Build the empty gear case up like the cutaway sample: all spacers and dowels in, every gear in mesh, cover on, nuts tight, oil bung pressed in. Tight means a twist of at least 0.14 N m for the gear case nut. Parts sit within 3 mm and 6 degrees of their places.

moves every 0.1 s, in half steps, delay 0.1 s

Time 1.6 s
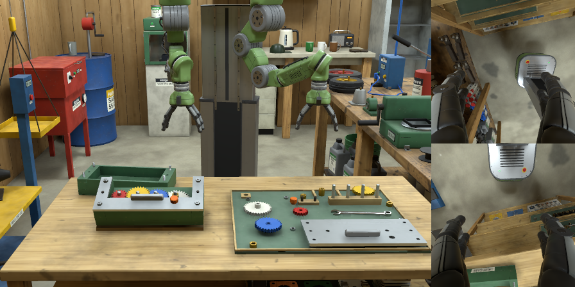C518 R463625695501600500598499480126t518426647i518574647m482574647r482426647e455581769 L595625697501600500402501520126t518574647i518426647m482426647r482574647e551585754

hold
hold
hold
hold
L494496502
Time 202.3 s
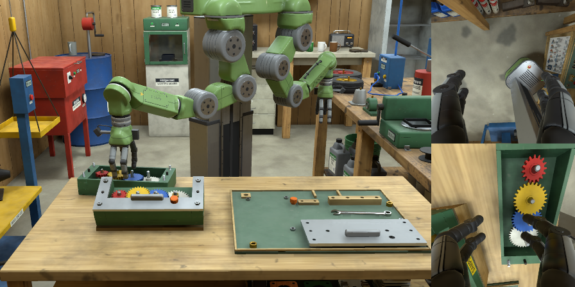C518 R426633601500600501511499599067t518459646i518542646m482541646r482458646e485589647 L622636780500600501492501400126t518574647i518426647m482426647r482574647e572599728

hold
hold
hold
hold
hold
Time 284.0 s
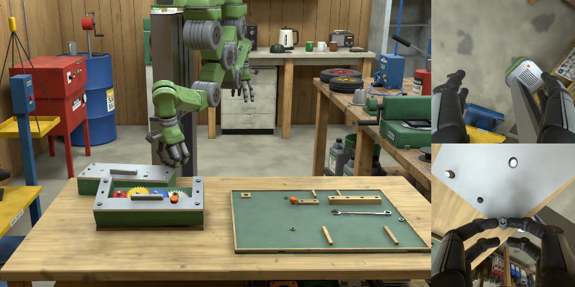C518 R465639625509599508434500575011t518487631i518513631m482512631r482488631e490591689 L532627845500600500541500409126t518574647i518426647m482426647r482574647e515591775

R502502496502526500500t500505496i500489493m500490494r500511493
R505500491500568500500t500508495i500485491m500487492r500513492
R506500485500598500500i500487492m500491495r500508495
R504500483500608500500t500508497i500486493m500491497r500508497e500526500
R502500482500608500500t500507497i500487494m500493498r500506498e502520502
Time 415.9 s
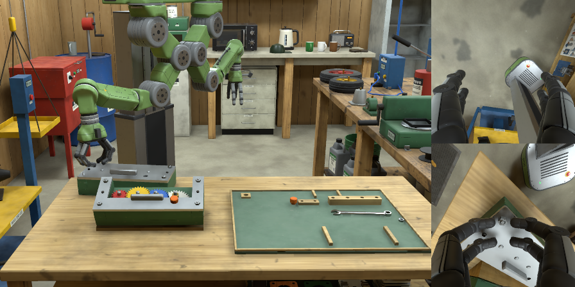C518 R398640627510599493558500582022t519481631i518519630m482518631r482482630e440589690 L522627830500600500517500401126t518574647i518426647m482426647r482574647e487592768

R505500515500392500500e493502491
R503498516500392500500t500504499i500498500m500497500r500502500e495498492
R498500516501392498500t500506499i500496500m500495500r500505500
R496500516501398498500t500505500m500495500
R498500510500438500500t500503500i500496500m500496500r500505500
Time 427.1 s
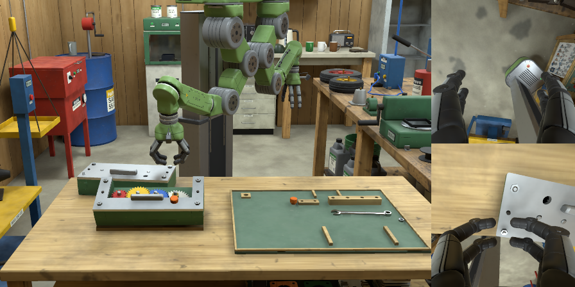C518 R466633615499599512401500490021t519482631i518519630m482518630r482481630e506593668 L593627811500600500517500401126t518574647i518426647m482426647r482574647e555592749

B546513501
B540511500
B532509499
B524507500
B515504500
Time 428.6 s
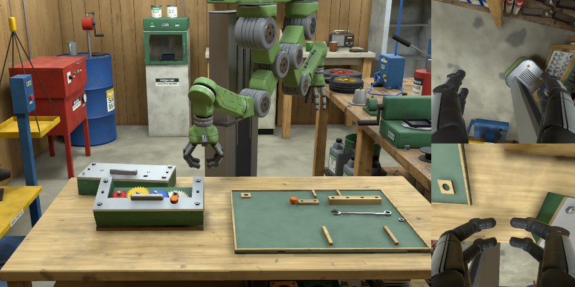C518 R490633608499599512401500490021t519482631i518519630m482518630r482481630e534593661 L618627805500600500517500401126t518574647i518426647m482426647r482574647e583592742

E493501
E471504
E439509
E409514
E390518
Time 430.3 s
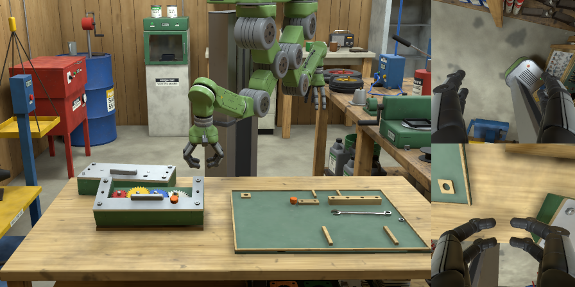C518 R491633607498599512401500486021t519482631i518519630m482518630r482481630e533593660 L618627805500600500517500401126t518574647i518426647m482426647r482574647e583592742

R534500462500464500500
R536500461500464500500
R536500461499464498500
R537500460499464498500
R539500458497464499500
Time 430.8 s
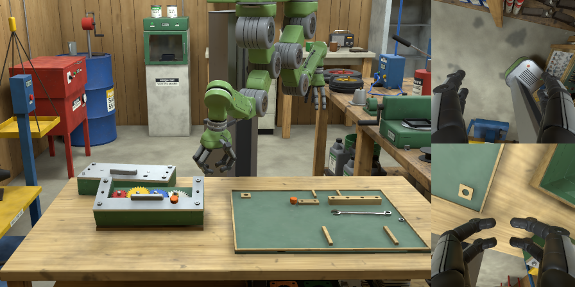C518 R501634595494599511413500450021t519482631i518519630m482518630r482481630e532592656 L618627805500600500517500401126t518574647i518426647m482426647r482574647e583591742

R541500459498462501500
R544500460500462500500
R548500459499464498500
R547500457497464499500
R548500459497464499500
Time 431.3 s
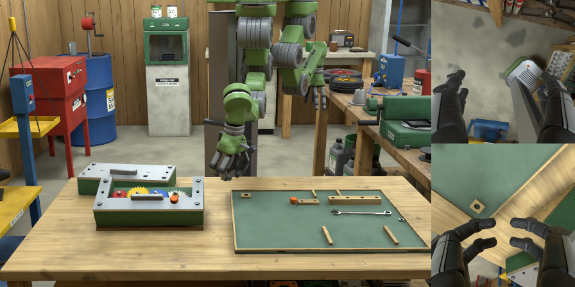C518 R513634583490599508436500423021t519482631i518519630m482518630r482481630e532593650 L618627805500600500517500401126t518574647i518426647m482426647r482574647e583591742

R550500460499464498500
R553500463499464498500
R553500470500464500500
R554500480500464500500
R554500486497464499500
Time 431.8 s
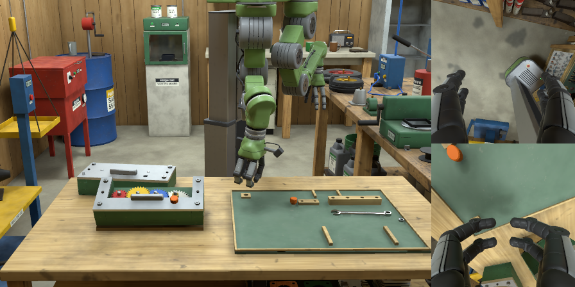C518 R527634573488599505467501406021t519482631i518519630m482518630r482481630e534592644 L618627804500600500517500401126t518574647i518426647m482426647r482574647e583591742

R553500493497464499500
R551500496499464498500
R551500496499464498500
R549500496499464498500
R549500496500464500500
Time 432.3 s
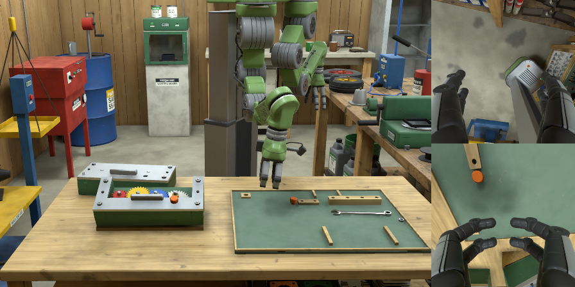C518 R541635571488599500497500400021t519482631i518519630m482518630r482481630e537593644 L618627805500600500517500401126t518574647i518426647m482426647r482574647e583591742

R549502496500464500500
R547502495499464498500
R545502496499464498500
R546502498500464500500
R546502498500464500500
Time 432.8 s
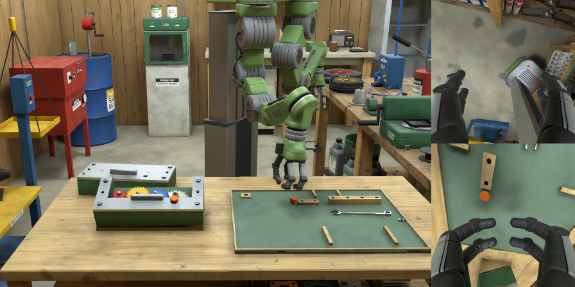C518 R555635569488599496535500406021t519482631i518519630m482518630r482481630e540593642 L618627805500600500517500401126t518574647i518426647m482426647r482574647e583591742

R543500496499464498500
R542500494499464498500
R543502496500464500500
R543502496500464500500
R540502495499464498500
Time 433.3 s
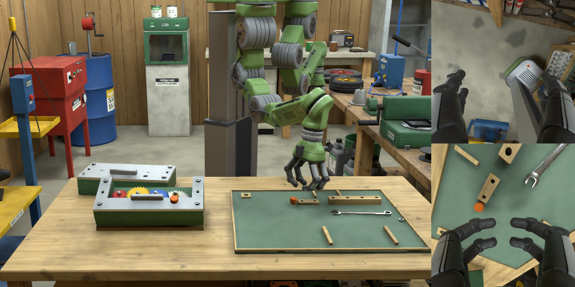C518 R568636567490599492565501424021t519482631i518519630m482518630r482481630e544593640 L618627805500600500517500401126t518574647i518426647m482426647r482574647e583591742

R540502493499464498500
R539504496499464498500
R539502496499464498500
R539502496500464500500
R540502495500464500500
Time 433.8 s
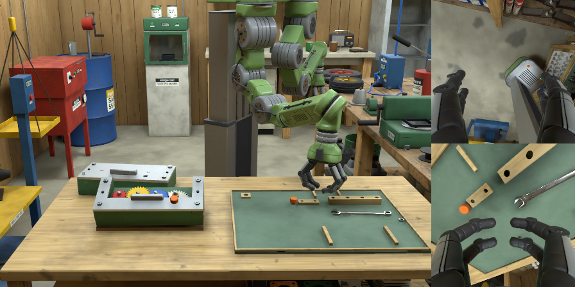C518 R578637566493599490585500448021t519482631i518519630m482518630r482481630e546593638 L618627804500600500517500401126t518574647i518426647m482426647r482574647e583591742

R538502494499464498500
R538502494499464498500
R536502494500464500500
R536502494500464500500
R536502494499464498500
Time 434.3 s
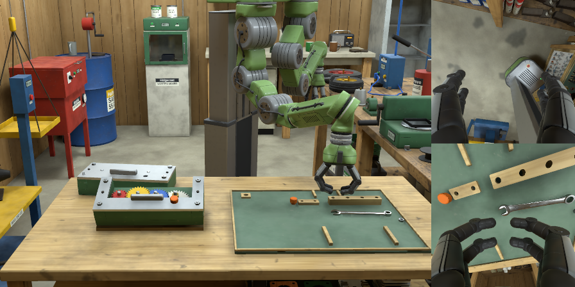C518 R589638564497599488598501480021t519482631i518519630m482518630r482481630e551592634 L618627804500600500517500401126t518574647i518426647m482426647r482574647e583591742

R538504494499464498500
R536504494499464498500
R535502493499464498500
R535502493500464500500
R536504494500464500500
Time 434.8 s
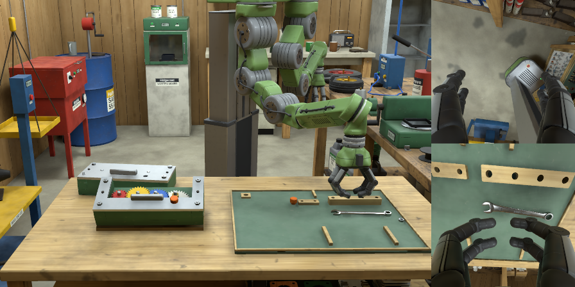C518 R601639561502599488598500518021t519482631i518519630m482518630r482481630e556590630 L618627804500600500517500401126t518574647i518426647m482426647r482574647e583591742

R536502494499464498500
R534502493499464498500
R535502493499464498500
R535504493499464498500
R535504493499464498500
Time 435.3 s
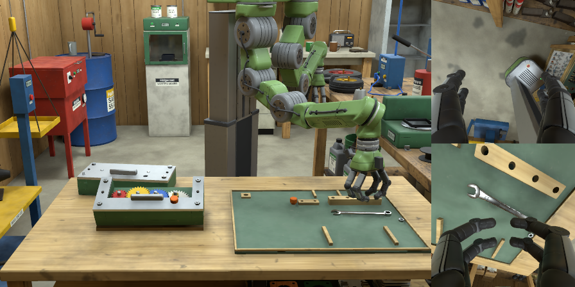C518 R611641559506599490586500551021t519482631i518519630m482518630r482481630e562587625 L618627804500600500517500401126t518574647i518426647m482426647r482574647e583591742

R534504493500464500500
R534504493498464501500
R535504493497464499500
R535502493499464498500
R535502493499464498500
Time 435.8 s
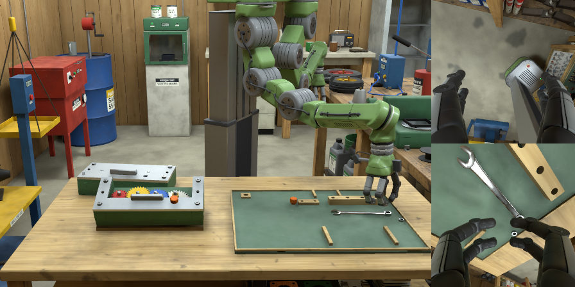C518 R622643556509599492564500577021t519482631i518519630m482518630r482481630e568583620 L618627804500600500517500401126t518574647i518426647m482426647r482574647e583591742

R535504493499464498500
R531504492499466498500
R518500496500480500500
R504498501500494500500
Re499480503
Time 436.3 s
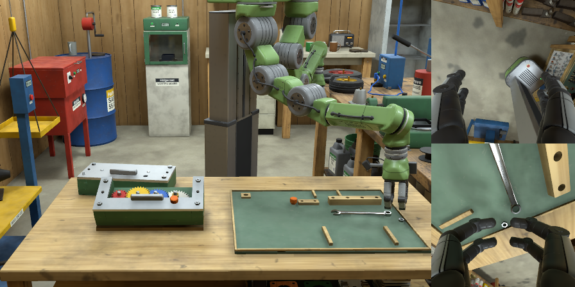C518 R629644554510599496541500591021t519482631i518519630m482518630r482481630e572579616 L618627804500600500517500401126t518574647i518426647m482426647r482574647e583591742

hold
Re499486503
hold
hold
R514502498500484500500
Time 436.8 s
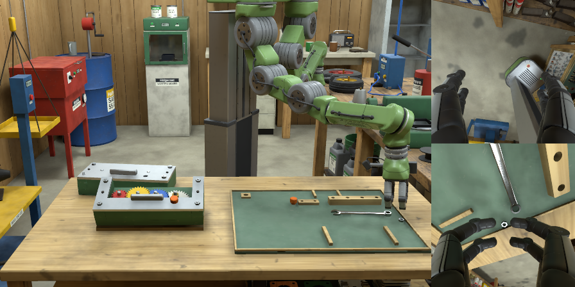C518 R629644554511599495541500591021t519482631i518519630m482518630r482481630e572578616 L618627805500600500517500401126t518574647i518426647m482426647r482574647e583591742

R529502492500468500500
R535502491499464498500
R533504491499468498500
R520502496500480500500
hold
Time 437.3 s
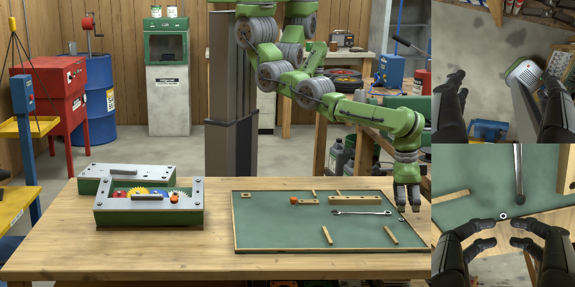C518 R637645552512599499516499599021t519482631i518519630m482518630r482481630e579571610 L618627804500600500517500401126t518574647i518426647m482426647r482574647e583591742

hold
hold
hold
hold
R498498501
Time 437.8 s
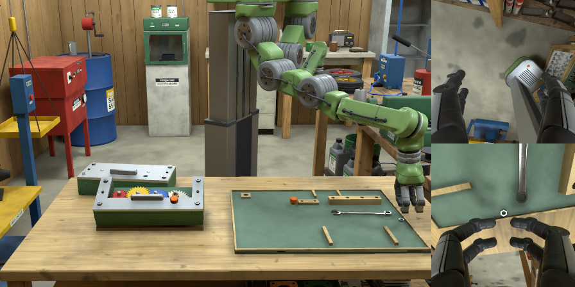C518 R637645552512599499515500599021t519482631i518519630m482518630r482481630e579571610 L618627805500600500517500401126t518574647i518426647m482426647r482574647e583591742

R496496501
hold
hold
R499498503
R501502502
R503516503
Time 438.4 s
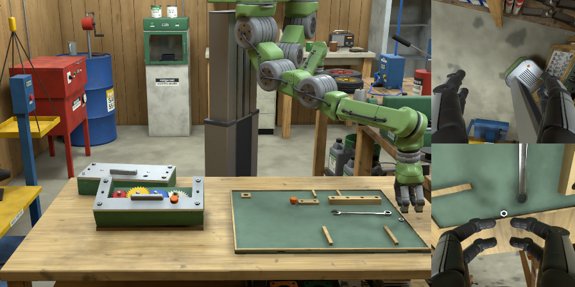C518 R637645552512599499515500599021t519482631i518519630m482518630r482481630e579572610 L618627805500600500517500401126t518574647i518426647m482426647r482574647e583591742

R504532505497498499500
R501538504
R501532504499498498500t500503500i500497500m500497500r500503500
R501522502t500505500i500495500m500495500r500505500
R499516503
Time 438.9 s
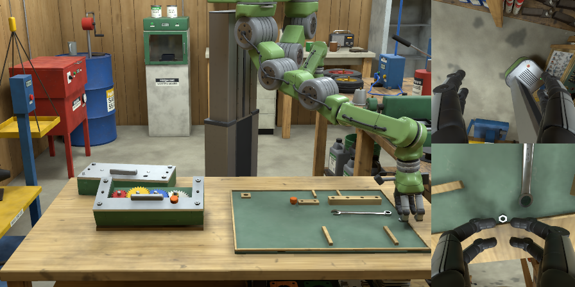C518 R638653553512599498513500599020t519483631i518519630m482518630r482482630e580573610 L618627804500600500517500401126t518574647i518426647m482426647r482574647e583591742

R498508501t500504500i500495500m500495500r500505500
Rt500503500i500495500m500495500r500505500
Rt500498500i500500501m500495500r500505500
Ri500501500m500495500r500505500
Rm500495500r500505500
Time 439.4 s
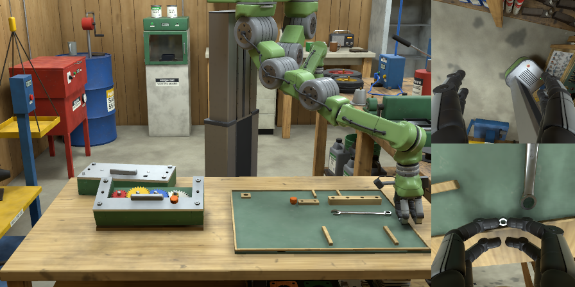C518 R638655553513599498513500599011t519486631i518513631m482509630r482490631e580574609 L618627805500600500517500401126t518574647i518426647m482426647r482574647e583591742

Rm500495500r500505500
Rt500502500i500498500m500499499r500501499
R497498503t500504499i500494498m500496497r500504497
R499492503t500506497i500491496m500493494r500507494
R498484501
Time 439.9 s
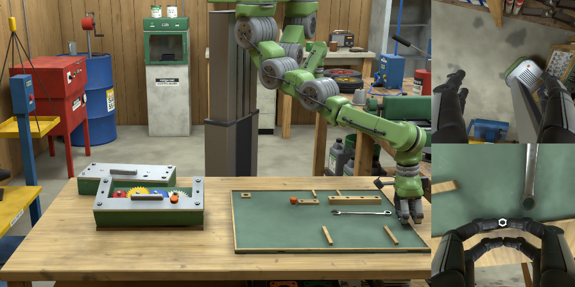C518 R638655553512599498513500599010t519487630i518513630m482506630r482493630e580574610 L618627805500600500517500401126t518574647i518426647m482426647r482574647e583591742

R500470500t500506497i500492496m500493496r500507496
R499464503t500505498
R499474503
hold
hold
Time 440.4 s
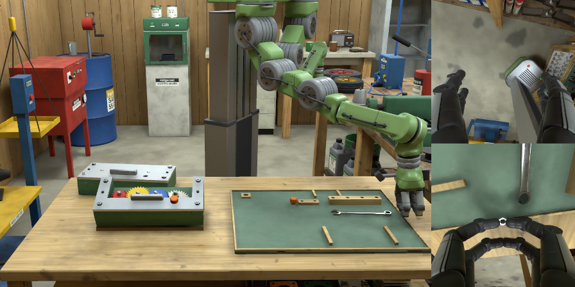C518 R638649553513599498513500599008t519488630i518512630m482506629r482494629e579573611 L618627804500600500517500401126t518574647i518426647m482426647r482574647e583591742

hold
B497499495
B487496482
R494496502 B473492465
B462488451
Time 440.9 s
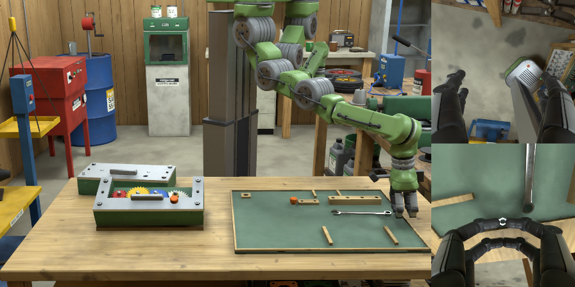C518 R625649549511599497519500598008t519488630i518512630m482506629r482494629e567573610 L619628802499600500511500401126t518574647i518426647m482426647r482574647e579591741

B456486442
B454486440
B458488446
B468490458
B481494474
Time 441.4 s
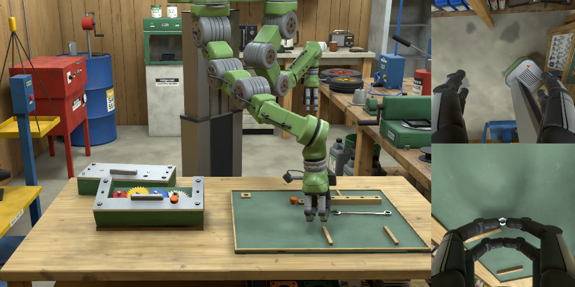C518 R568648543513599495537500593008t519488630i518512630m482506629r482494629e530573613 L609627793501600500493500400126t518574647i518426647m482426647r482574647e563591740

hold
hold
hold
hold
hold
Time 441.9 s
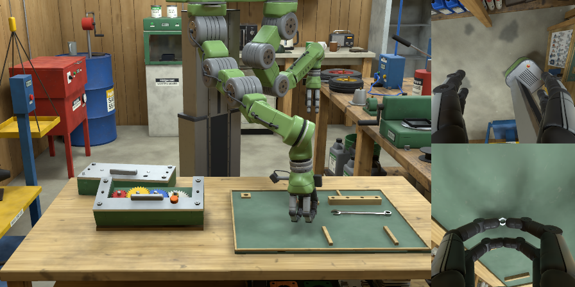C518 R563649543511599495539500592008t519488630i518512630m482506629r482494629e521573615 L612628790499600501490500401126t518574647i518426647m482426647r482574647e560591740

hold
hold
hold
hold
hold
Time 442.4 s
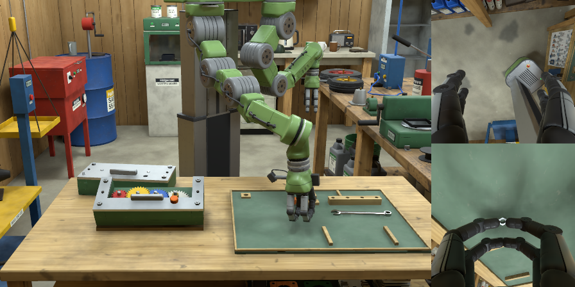C518 R561649543512599495540500592008t519488630i518512630m482506629r482494629e521573615 L610627791500600500490500401126t518574647i518426647m482426647r482574647e560591740

E506500
E527499
E558498
E586498
E598497
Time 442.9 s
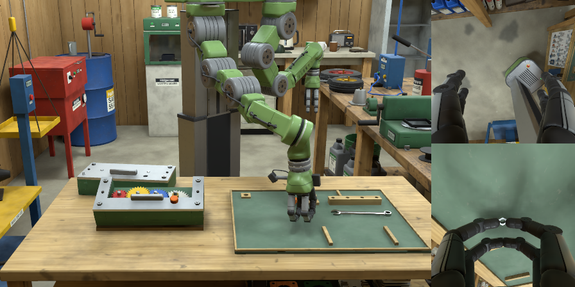C518 R561648543512599495540500592008t519488630i518512630m482506629r482494629e521573615 L610627791500600500490500401126t518574647i518426647m482426647r482574647e560591740

E587497
E558498
Rm500494496r500506496
Rm500495496r500505496
Rt500505497i500492496m500494496r500506496
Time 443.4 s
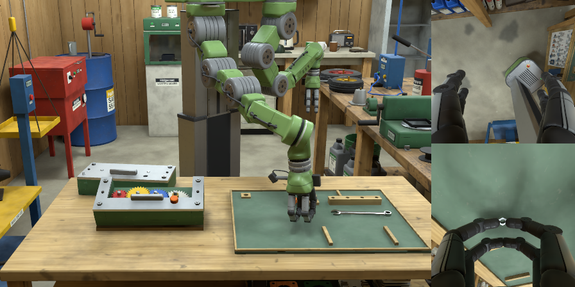C518 R562649543512599495540500592008t519488630i518512630m482506629r482494629e521573615 L610627791500600500490500401126t518574647i518426647m482426647r482574647e560591740

Rm500495496r500505496
Rm500494497r500506497
Rm500496497r500504497
R496496502m500494497r500506497
R475488512500496500500m500495497r500505497
R450476522500490500500m500494497r500506497
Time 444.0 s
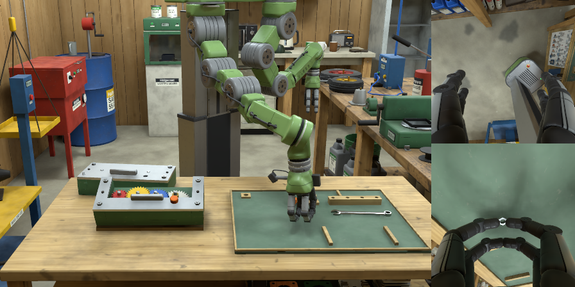C518 R561648543512599495540500592008t519488630i518512630m482506629r482494629e520573615 L610627791500600500490500401126t518574647i518426647m482426647r482574647e560591740

R426466530500484500500m500495497r500505497
R411458537500482500500m500493497r500507497
R403458542500480500500
R403458540502480502500
R405458540502480502500
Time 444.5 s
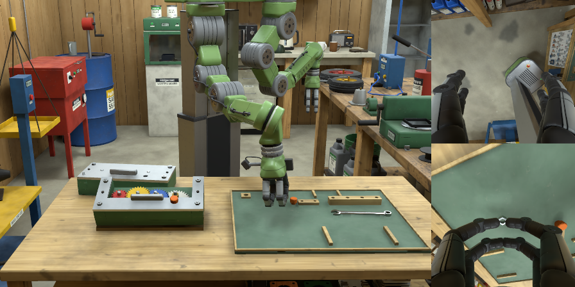C518 R542639552513599495526501596008t519488630i518511630m482506629r482494629e508580627 L610627791500600500490500401126t518574647i518426647m482426647r482574647e560591740

R405458540502480502500
R405458540502480502500
R405456540502480502500
R403458540504480502500
R401460540504480502500e468484527
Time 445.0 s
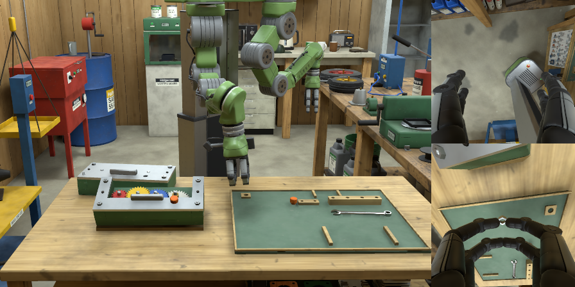C518 R516628562513599497508502600008t519488630i518511630m482506629r482494629e496578639 L610627791500600500490500401126t518574647i518426647m482426647r482574647e560591740

R401462540502480502500e470496524
R401468540502478502500e472500524
R399480542502478502500e474500522
R397492542502478502500e474502520
R395498542502478502500e475502518
